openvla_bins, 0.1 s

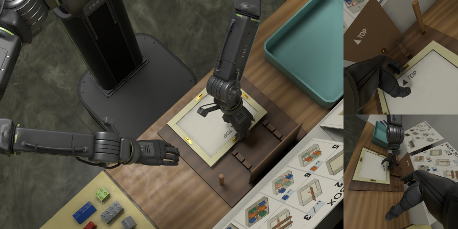R -40 104 1291, 10 33 94, 98 -18 -5, 81, tips 13 -10 103, 18 89 104, 3 90 105, -11 90 102, -24 88 86. L 180 36 1473, -8 16 98, -69 -72 6, 44, tips 12 -11 104, 20 -68 105, 5 -68 105, -8 -33 55, -18 -33 50. Base. Camera 1457, -10 -34 -94

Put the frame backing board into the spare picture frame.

128 128 128 128 128 128 255 128 128 128 128 128 128 128 128 128 128 128 128 128 128 128 126 125 124 128 128 128 140 128 128 128 128 128 128 128 128 128 128 128 128 128 128 128 128 128 128
